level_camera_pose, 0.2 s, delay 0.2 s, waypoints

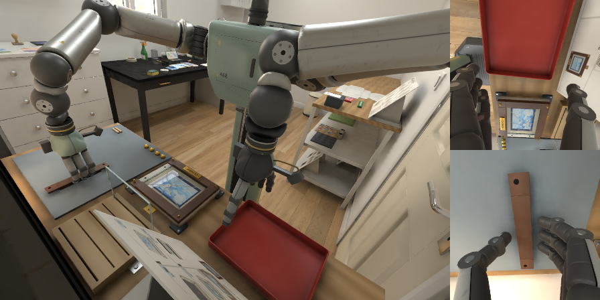R -414 459 492, -1 100 1, 80 2 -60, 41, tips 0 -30 145, 23 27 147, 0 28 147, -23 27 146. L 89 356 333, -1 100 0, -60 0 -80, 126, tips 0 76 145, 23 -74 146, 0 -74 147, -23 -70 150. Base. Camera 498, 6 56 83, 99 -11 0
R396615373499600501580502440041t500500500i500500500m500500500r500500500 L522589333499600500440500420126t500500500i500500500m500500500r500500500 B500500500

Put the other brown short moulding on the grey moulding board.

R421607381500600501580501440045t500497500i500503500m500502500r500504500 Lr500495497
